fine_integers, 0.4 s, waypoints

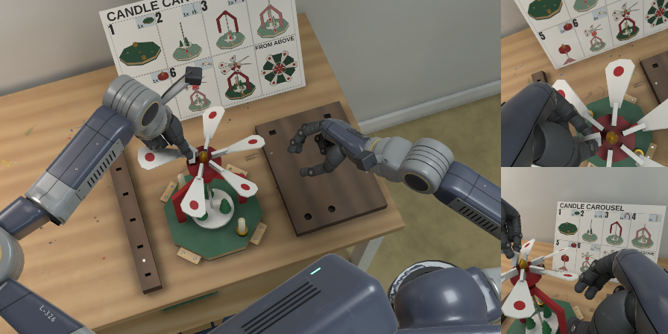R 430 -163 266, 10 67 -74, 99 0 14, 29, tips 15 25 124, 24 69 125, 6 69 125, -10 40 66, -21 39 59. L 524 28 252, -41 -31 -86, -88 -10 46, 0, tips 16 -38 125, 16 -55 126, 7 -44 67, -10 -42 60, -22 -41 54. Base. Camera -37 88 1307, 42 -14 -90, -32 -95 -1
43014,-16271,26569,-17886,-18796,-8300,2945,1511,2457,12425,2406,6901,12549,611,6903,12490,-961,4019,6584,-2092,3854,5906,52384,2838,25239,20021,-16774,-1685,0,1560,-3766,12479,1632,-5475,12570,659,-4390,6675,-1034,-4181,5999,-2153,-4060,5434,0,0,0

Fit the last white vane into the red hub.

43031,-16238,26564,-17887,-18777,-8231,2912,1531,2470,12428,2399,6871,12541,609,6908,12487,-966,4009,6584,-2077,3844,5823,52292,2738,24523,20886,-16229,-2053,109,1646,-4284,12345,1718,-4925,12388,659,-4418,6547,-1054,-4176,5871,-2103,-4062,5448,49,47,2
